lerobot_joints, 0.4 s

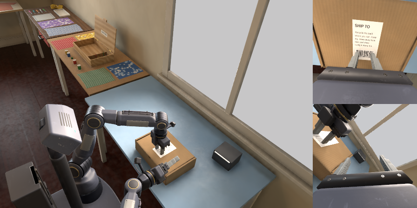R joints -56 -29 -13 138 75 -41 -151, 390 -163 220, 98 14 -11, 16 -49 86, 90. L joints -47 33 -18 73 -8 85 34, 452 2 97, 1 0 -100, 2 -100 0, 36. Torso joints 264. Base. Camera -51 -619 1070, 47 62 -63, 81 -58 3
{"right_j1.pos": -55.6, "right_j2.pos": -29.2, "right_j3.pos": -12.5, "right_j4.pos": 137.7, "right_j5.pos": 74.6, "right_j6.pos": -41.0, "right_j7.pos": -150.6, "right_grip.pos": 82, "left_j1.pos": -47.4, "left_j2.pos": 33.3, "left_j3.pos": -17.9, "left_j4.pos": 73.4, "left_j5.pos": -7.8, "left_j6.pos": 84.6, "left_j7.pos": 33.6, "left_grip.pos": 33, "t1.pos": 264.1, "forward.pos": 0.0, "left.pos": 0.0, "turn_left.pos": 0.0}

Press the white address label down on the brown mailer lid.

{"right_j1.pos": -55.5, "right_j2.pos": -29.2, "right_j3.pos": -12.5, "right_j4.pos": 137.7, "right_j5.pos": 74.6, "right_j6.pos": -41.0, "right_j7.pos": -150.6, "right_grip.pos": 82, "left_j1.pos": -47.3, "left_j2.pos": 33.4, "left_j3.pos": -17.9, "left_j4.pos": 74.7, "left_j5.pos": -7.8, "left_j6.pos": 83.3, "left_j7.pos": 33.7, "left_grip.pos": 33, "t1.pos": 264.0, "forward.pos": -0.1, "left.pos": 0.0, "turn_left.pos": 0.0}
